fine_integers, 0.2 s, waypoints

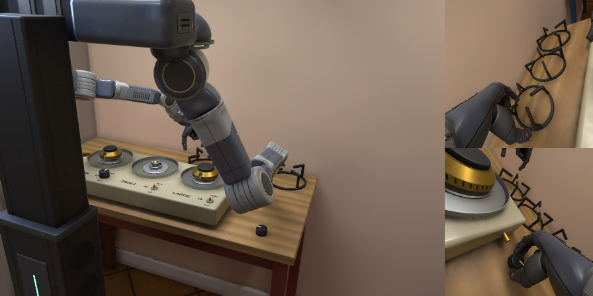R 504 -283 18, 0 0 -100, 86 50 0, 31, tips 15 22 124, 24 69 125, 6 68 125, -10 40 66, -22 39 59. L 645 29 108, 0 1 -100, -79 61 0, 42, tips 14 -7 124, 15 -86 126, 6 -44 74, -10 -40 66, -21 -39 60. Base. Camera -564 -544 637, 87 32 -37, 36 -93 3
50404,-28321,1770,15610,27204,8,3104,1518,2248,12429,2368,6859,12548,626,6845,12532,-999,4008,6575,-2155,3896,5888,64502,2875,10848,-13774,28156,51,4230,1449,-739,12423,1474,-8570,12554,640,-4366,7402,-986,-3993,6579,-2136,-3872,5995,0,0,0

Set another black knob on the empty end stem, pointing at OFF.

50421,-28341,1733,15610,27203,2,1393,1618,3948,12029,2268,6059,12348,625,6145,12232,-1000,4008,6344,-2055,3996,5588,64523,2849,10842,-13774,28157,56,4175,1445,-691,12417,1460,-8596,12544,641,-4367,7412,-992,-3990,6566,-2113,-3869,6008,0,2,-1
